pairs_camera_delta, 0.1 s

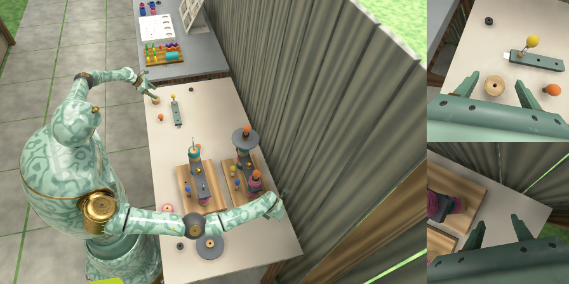R 252 303 1241, 21 37 90, 78 49 -38, 56. L -371 -312 1810, 63 38 68, 19 77 -61, 78. Base. Camera 1309, 0 -62 -79

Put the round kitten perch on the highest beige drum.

R: position x=+0 y=+0 z=+1 | L: position x=+0 y=+24 z=+31 rotation rx=+0.3 ry=+0.0 rz=-0.1 | base forward=+0 left=+0 turn_left=+0.0
